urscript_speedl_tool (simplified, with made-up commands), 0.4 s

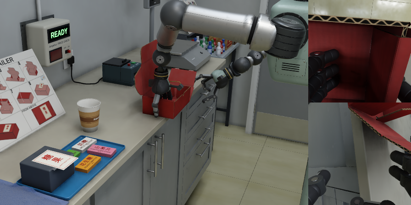R 234 679 1838, -83 56 -6, -55 -78 29, 86, tips 0 -53 145, 23 52 147, 0 51 147, -23 -22 97. L 40 677 1589, 0 100 0, -39 0 -92, 59, tips 0 39 145, 23 -38 146, 0 -38 146, -23 -38 146. Base. Camera 1598, 1 37 93, 100 -2 0

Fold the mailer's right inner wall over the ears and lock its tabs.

right: speedl(in_tool([0.080, 0.061, -0.010, 0.17, 0.31, 0.49]), a=5)
right: rq_move(80)
right: set_thumb([0.000, 0.000, 0.000])
right: set_index([0.000, -0.009, -0.002])
right: set_middle([0.000, 0.000, 0.000])
right: set_ring([0.000, 0.000, 0.000])
left: speedl(in_tool([0.000, 0.000, 0.000, 0.00, 0.00, 0.00]), a=5)
left: rq_move(126)
left: set_thumb([0.000, 0.000, 0.000])
left: set_index([0.000, 0.000, 0.000])
left: set_middle([0.000, 0.000, 0.000])
left: set_ring([0.000, 0.000, 0.000])
set_base([0.000, 0.000, 0.000])
